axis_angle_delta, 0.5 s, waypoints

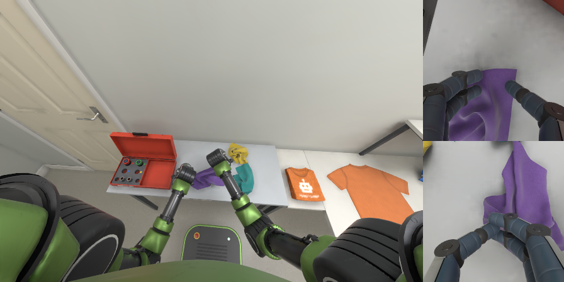R 502 1 72, 0 0 -100, -99 14 0, 0, tips 0 -1 142, 12 2 144, -12 1 145. L 418 172 30, -1 -1 -100, 92 40 -1, 29, tips 0 24 145, 12 -22 147, -12 -22 147. Base. Camera 106 7 881, 59 5 -81, 8 -100 0

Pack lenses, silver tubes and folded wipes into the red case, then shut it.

right position: 0.0 0.0 0.0; thumb: 0.0 1.7 -1.1; index: 0.0 -1.4 -0.8; middle: 0.0 -1.6 -0.9
left position: -0.1 0.0 -1.4; thumb: 0.0 0.0 0.1; index: 0.0 0.0 0.0; middle: 0.0 0.0 0.0
base: 0.0 0.0 0.0
